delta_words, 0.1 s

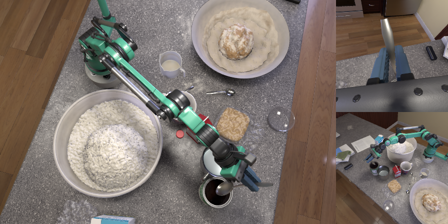R 204 690 28, 67 50 -55, -45 -31 -84, 10. Camera 959, 0 96 29, 100 0 0

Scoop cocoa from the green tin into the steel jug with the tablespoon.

R left 4 down 2 near 8 cw 1 close 10
